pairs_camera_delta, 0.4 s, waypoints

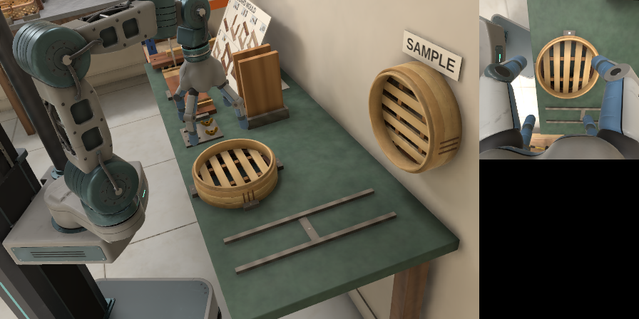R -67 -98 1012, 15 79 60, 89 16 -43, 150, tips 0 -84 157, 84 0 157, 0 84 157, -84 0 157. Base. Camera 720, -15 -79 -59

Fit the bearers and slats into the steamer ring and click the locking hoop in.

done
